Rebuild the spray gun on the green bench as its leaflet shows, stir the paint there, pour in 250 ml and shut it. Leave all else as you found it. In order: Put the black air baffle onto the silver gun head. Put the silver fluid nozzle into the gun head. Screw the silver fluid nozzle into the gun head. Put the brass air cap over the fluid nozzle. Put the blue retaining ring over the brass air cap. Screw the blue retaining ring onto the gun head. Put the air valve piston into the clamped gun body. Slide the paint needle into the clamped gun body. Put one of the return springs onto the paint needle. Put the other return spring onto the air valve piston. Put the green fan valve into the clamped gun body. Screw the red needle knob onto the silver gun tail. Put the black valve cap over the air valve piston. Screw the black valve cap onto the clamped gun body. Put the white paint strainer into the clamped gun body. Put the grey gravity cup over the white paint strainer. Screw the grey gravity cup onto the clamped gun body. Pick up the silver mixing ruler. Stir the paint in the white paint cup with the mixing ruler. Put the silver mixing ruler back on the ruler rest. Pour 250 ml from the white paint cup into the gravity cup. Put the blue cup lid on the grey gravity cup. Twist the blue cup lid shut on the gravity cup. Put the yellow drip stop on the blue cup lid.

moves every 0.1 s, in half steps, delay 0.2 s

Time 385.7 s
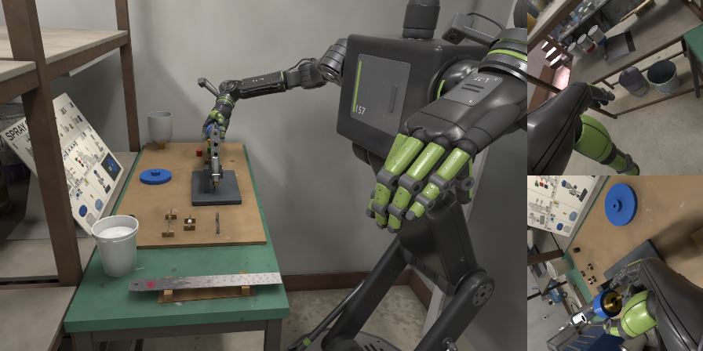C523 R460589544517499401449586491028t508517625i522575625m507544569r490542562l478541556e539550589 L541545346500600500592500539096t515512623i521394624m504394625r487393622l472396602e638511351

Rt506512500i494489499
Rt508511499i494490498
Rt509506500i495493498
Rt510505500i494493498
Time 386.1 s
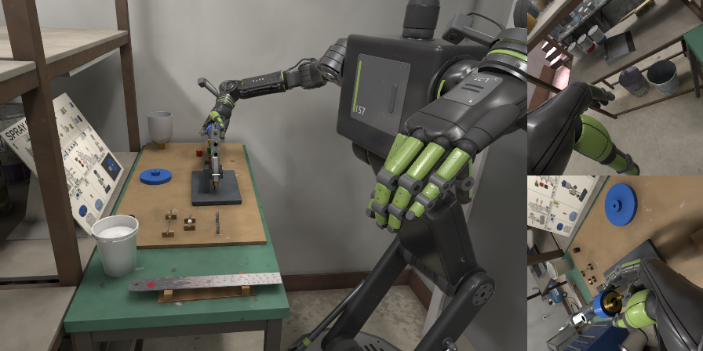C523 R460589544517499401449586491011t496528625i533564625m507544569r490542562l478541556e539550589 L541545346500600500592500539096t515512623i521394624m504394625r487393622l472396602e638511351

Rt511505500i492494498
Rt512505499i491494498
Rt513506498i490494497
Rt514507498i491493497
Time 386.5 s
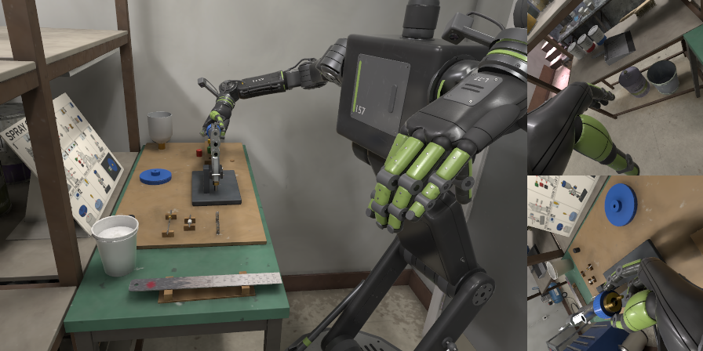C523 R460589544517499401449586491014t500526625i530566626m507544569r490542562l478541556e539550589 L541545346500600500592500539096t515512623i521394624m504394625r487393622l472396602e638511351

Rt513509498i492492498
Rt511510498i494491498
Rt508511498
Rt503498500i498502500
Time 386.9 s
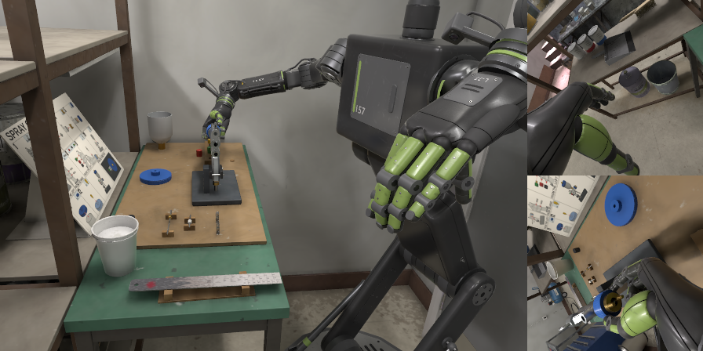C523 R460589544517499401449586491021t510521624i520571625m507544569r490542562l478541556e539550589 L541545346500600500592500539096t515512623i521394624m504394625r487393622l472396602e638511351

Rt501495500i499504500
Rt499496500i501504500
Rt491498500i508501500
Rt483503500i515497500
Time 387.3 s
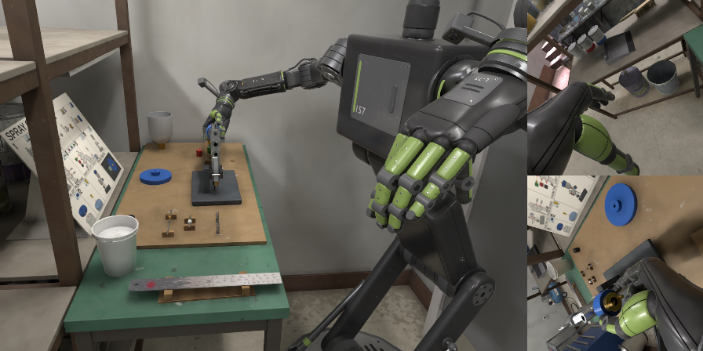C523 R460589544517499401449586491025t517519625i514574625m507544569r490542562l478541556e539550589 L541545346500600500592500539096t515512623i521394624m504394625r487393622l472396602e638511351

Rt480507500i518493500
Rt486509500i513492500
Rt496510499i504491499
Rt505512499i497490498
